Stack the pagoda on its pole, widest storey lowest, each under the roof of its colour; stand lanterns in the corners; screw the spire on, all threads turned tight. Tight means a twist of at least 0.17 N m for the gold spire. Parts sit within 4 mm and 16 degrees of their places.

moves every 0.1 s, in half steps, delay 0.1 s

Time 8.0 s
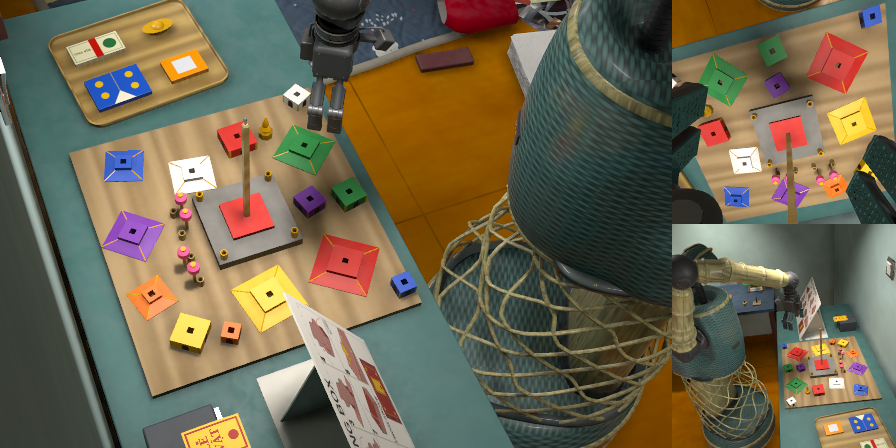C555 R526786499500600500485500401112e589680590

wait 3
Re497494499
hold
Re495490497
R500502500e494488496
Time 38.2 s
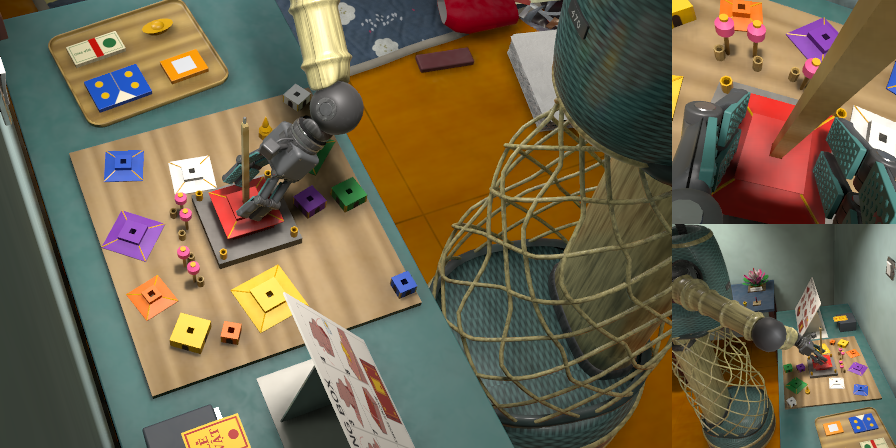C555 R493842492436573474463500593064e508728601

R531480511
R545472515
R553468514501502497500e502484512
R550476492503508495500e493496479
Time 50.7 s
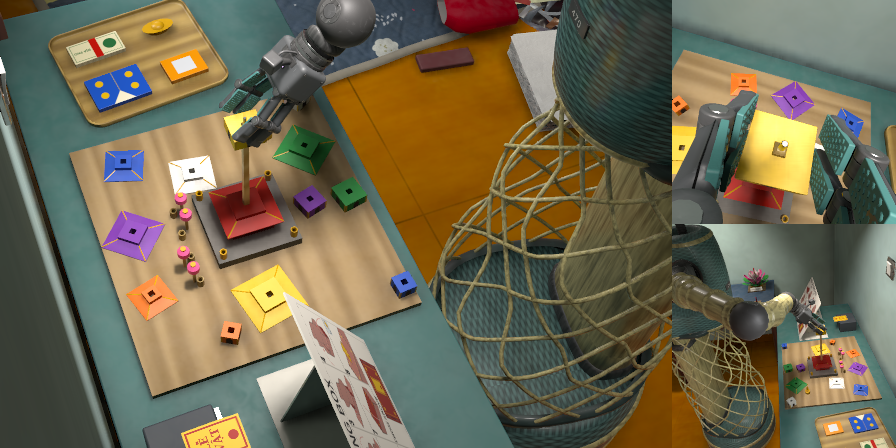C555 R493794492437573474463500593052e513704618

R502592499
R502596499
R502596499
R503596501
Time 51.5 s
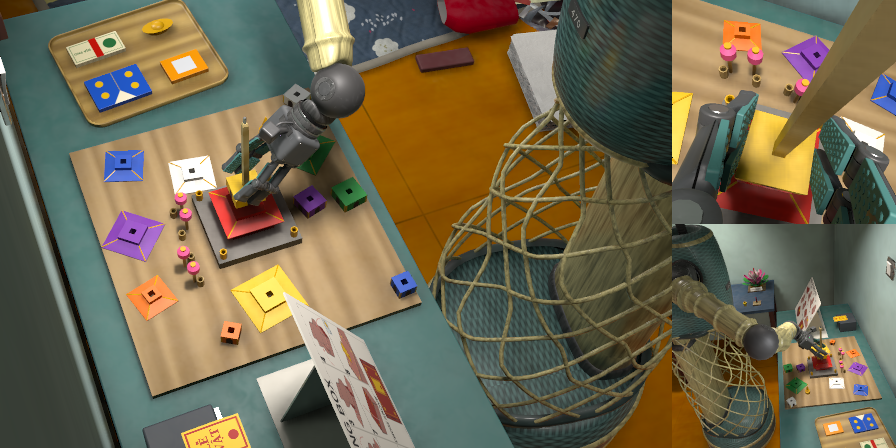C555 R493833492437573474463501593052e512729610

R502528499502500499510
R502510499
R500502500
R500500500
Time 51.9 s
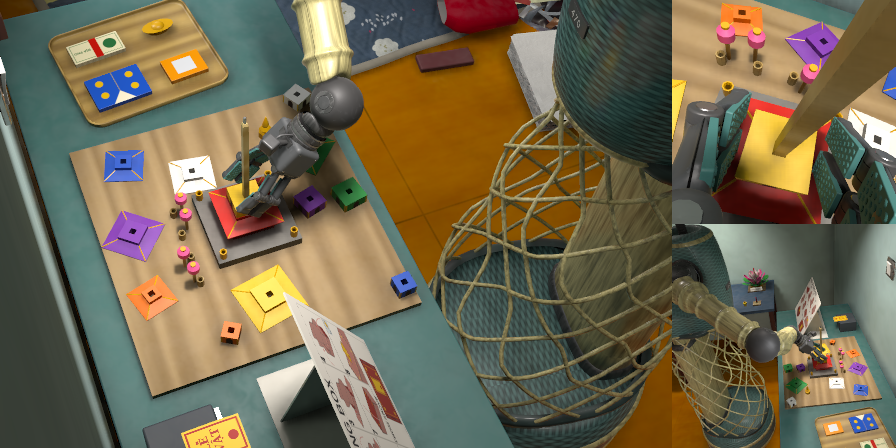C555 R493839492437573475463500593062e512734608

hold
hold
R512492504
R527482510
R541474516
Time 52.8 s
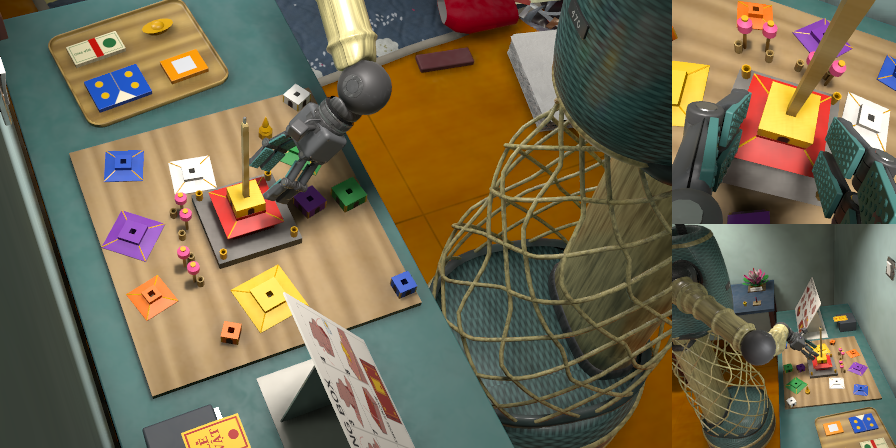C555 R506833495437573473461500592062e513733613

R528514417500486500500
R513522405500486500500
R502528403500488500500
R490532406500488500500
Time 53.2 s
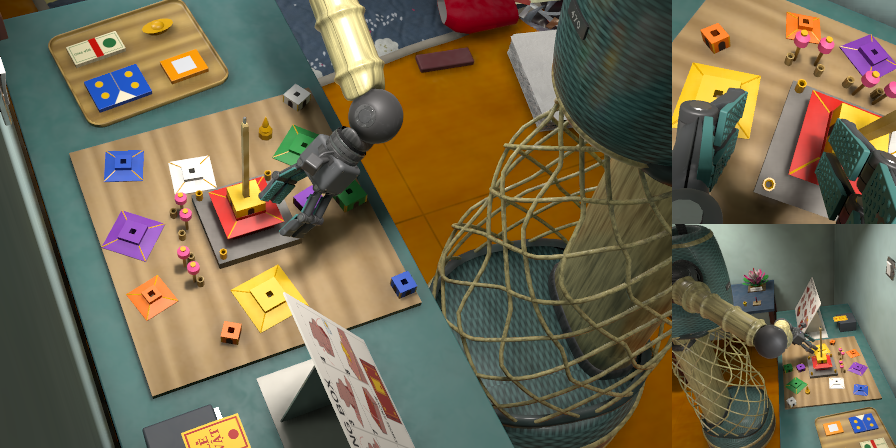C555 R510836477440573467452500588067e509737599

R483534409500488500500
R480530420500490500500
R481526435500494500500
R484518457498496501500
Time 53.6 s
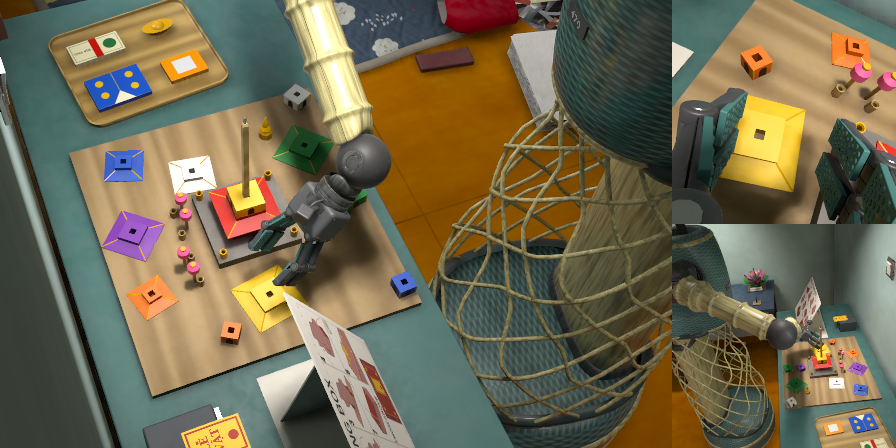C555 R507843458443573463446500584067e506742581

R489510474498496501500
R494504489
hold
hold
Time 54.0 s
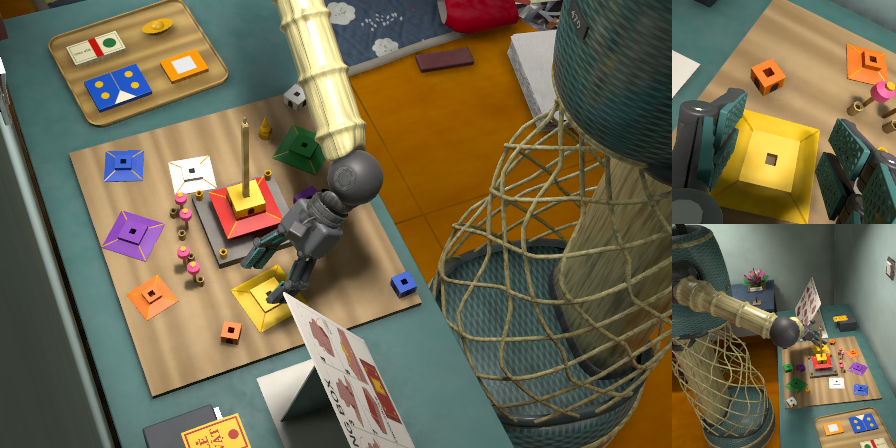C555 R504845453443573462444500583067e506744575

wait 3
R501500502
hold
hold
R502500499
hold
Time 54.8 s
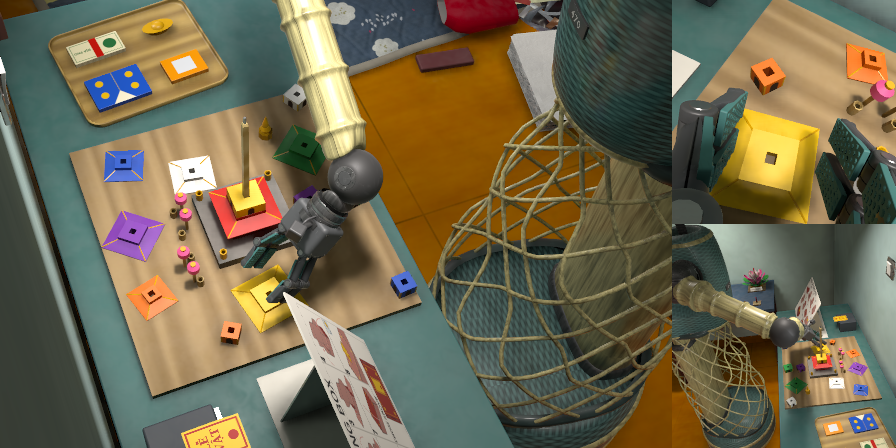C555 R505845453443573462444500583067e506744576

R502504499
R502516499
R502530499
R501534497500498500500
R499528498
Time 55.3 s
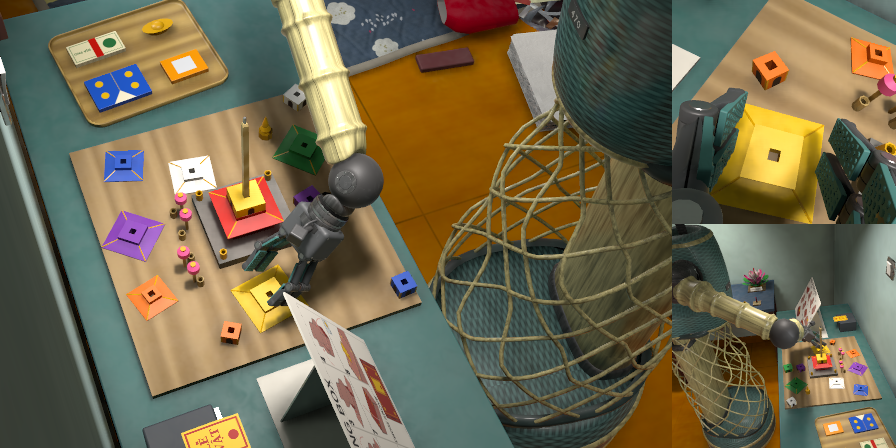C555 R505849453443573462444500583067e506746575

R500516500
R501506502
hold
R500500500500500500479
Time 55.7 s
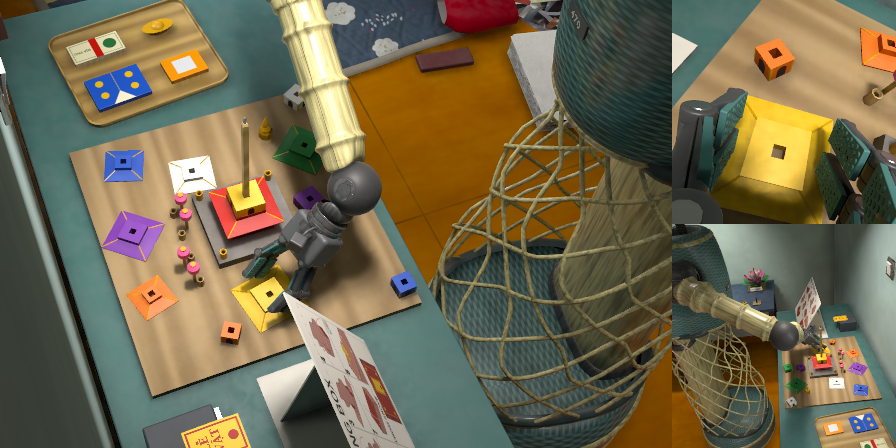C555 R505853453444573461443500582067e507749574

hold
hold
hold
hold
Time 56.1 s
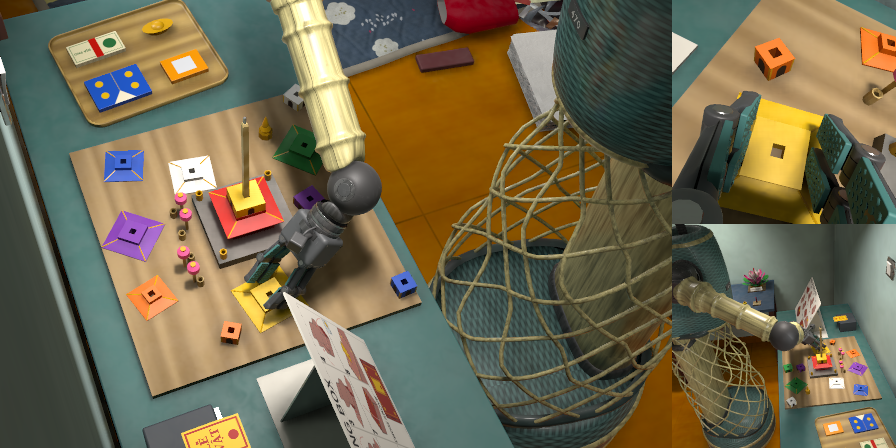C555 R505853453444573461443500582048e507749575

hold
R500482500
R500460500
R499430503
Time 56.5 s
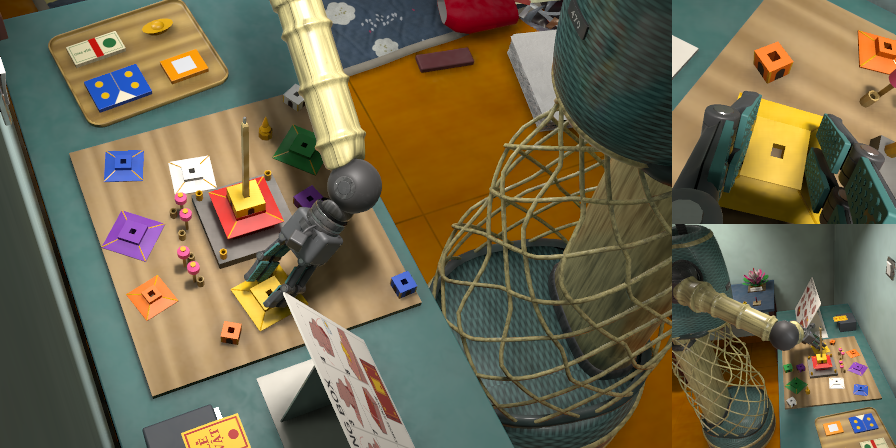C555 R505849453444573461443500582048e506746575

R500406506500502500500
R497394511
R495394516500504500500
R494394521
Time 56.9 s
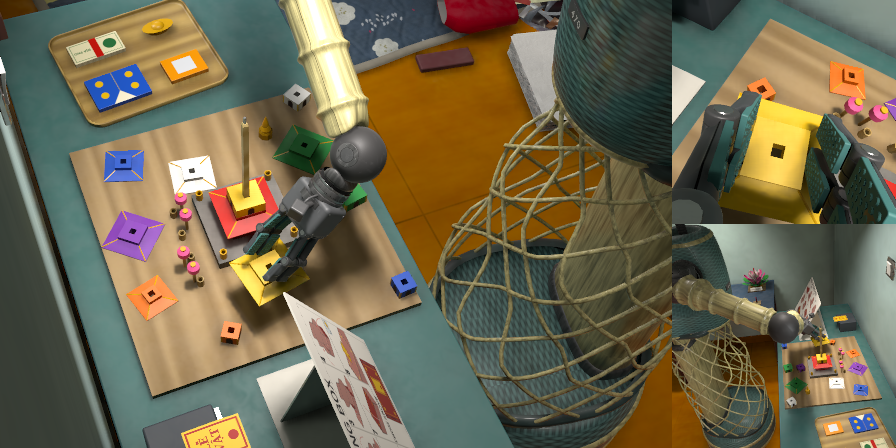C555 R504830456443573462444500583048e504736579

R492394526502504499500
R491394530500506500500
R490396533500506500500
R490398539500506500500
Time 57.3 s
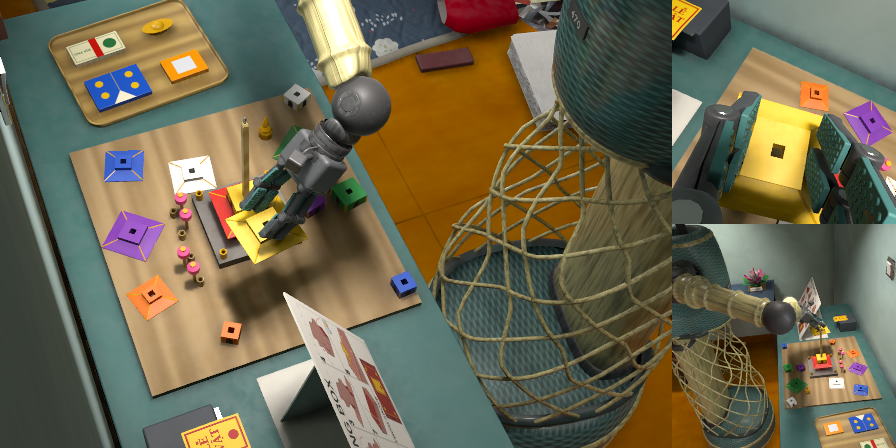C555 R503807462442573464447500585048e503720587

R489402544500506500500
R486404549500508500500
R484408554502508499500
R483420563502510499500
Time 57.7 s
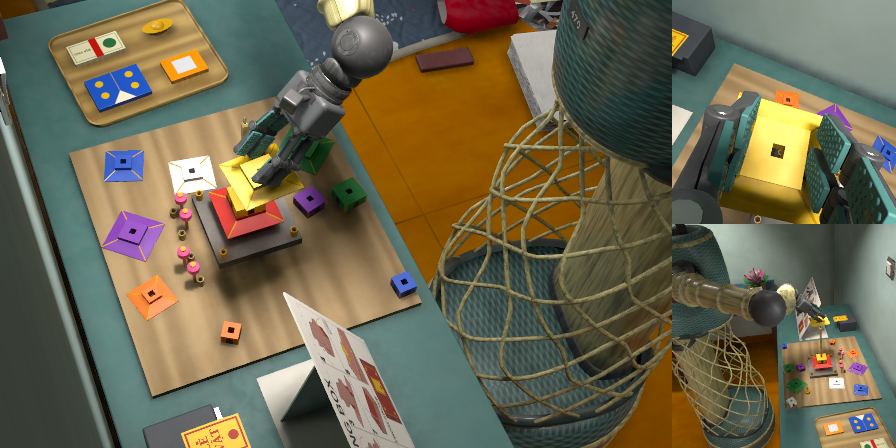C555 R500786472440573467451500587048e506704599

R481438569500512500500
R479472570500512500500
R481502563500512500500
R485516545500508500500
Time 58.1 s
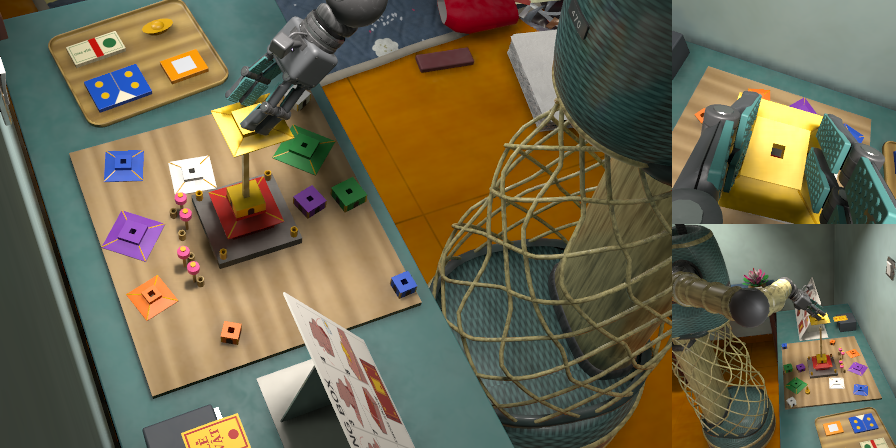C555 R496776487438573472459500591048e512695614

R490516528500506500500
R496510514
hold
hold
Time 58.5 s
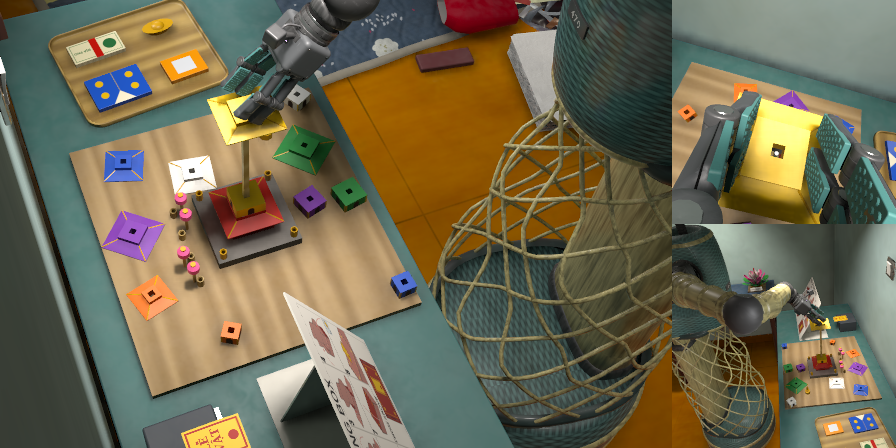C555 R494778493437573474462501593048e515696621

hold
hold
hold
R499498498
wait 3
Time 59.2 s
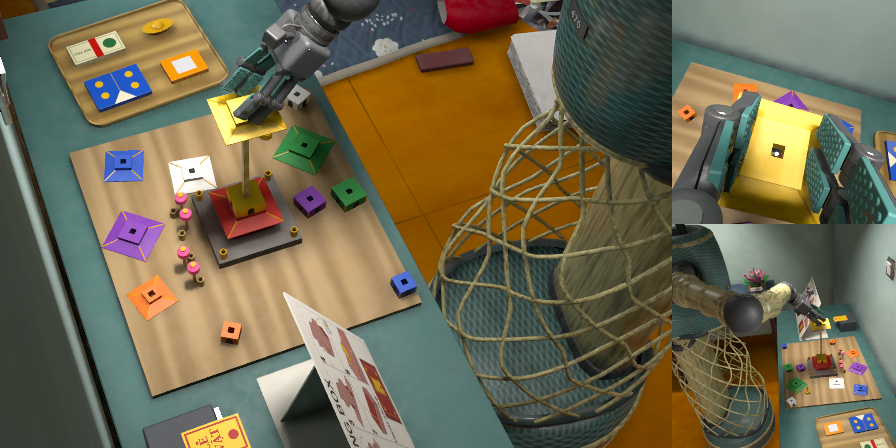C555 R494778492437573474462500593048e515696620

R498510501
R496522501
R496528501
R498528501
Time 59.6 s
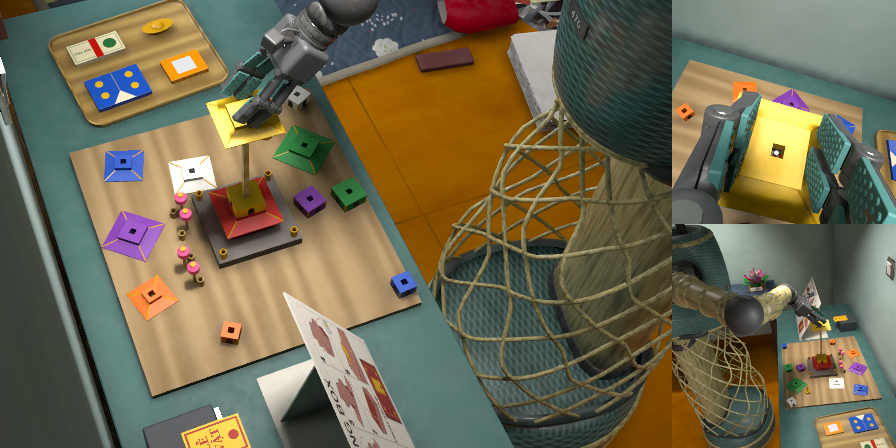C555 R494782493437573474462500593048e515698620

R502532499
R504540499
R502562499
R500586500
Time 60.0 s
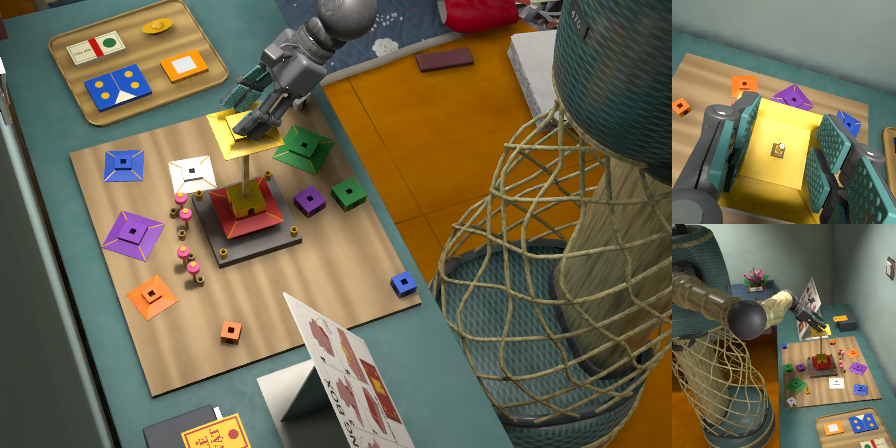C555 R494790493437573474462500593048e514702619

R500598500e494566487
R502600499e496570487
R503602501e498568486
R500598500e499564484
